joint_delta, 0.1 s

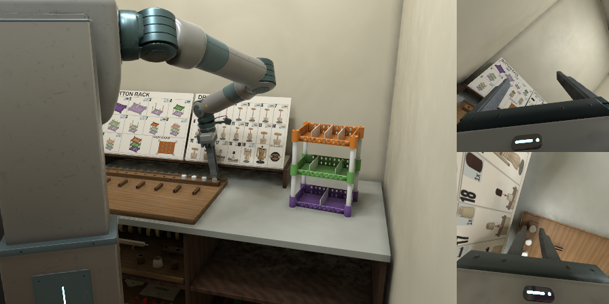R joints 60 57 -88 86 -111 72 -36, 557 -481 68, -5 -13 -99, -94 34 0, 34. L joints -8 21 -24 121 -17 9 92, 524 67 347, 75 -56 37, -57 -25 78, 128. Torso joints 831. Base. Camera -1023 -165 624, 93 -22 -28, -23 -97 0

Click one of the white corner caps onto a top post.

R495496499493498494499500 B500500500
